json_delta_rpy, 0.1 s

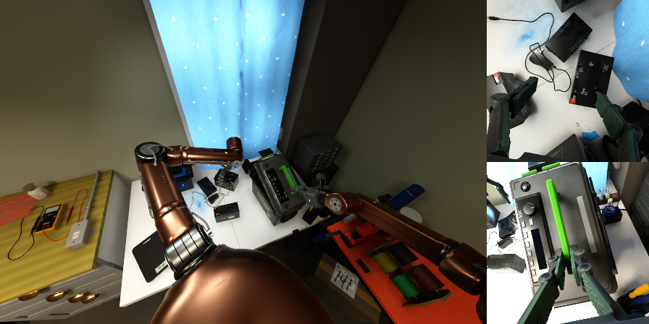R 557 232 318, 19 72 -66, 97 -25 0, 11. L 388 607 222, -12 26 -96, 91 42 0, 102. Camera 62 61 1010, 44 51 -74, 75 -66 0

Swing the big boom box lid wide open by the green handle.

{"right": {"position": {"x": -2.9, "y": -10.4, "z": 0.5}, "rotation": {"roll": 3.9, "pitch": -1.0, "yaw": 0.0}, "grip": 0.00}, "left": {"position": {"x": -11.3, "y": -13.3, "z": -5.6}, "rotation": {"roll": 0.1, "pitch": 0.1, "yaw": 4.0}, "grip": 0.72}}
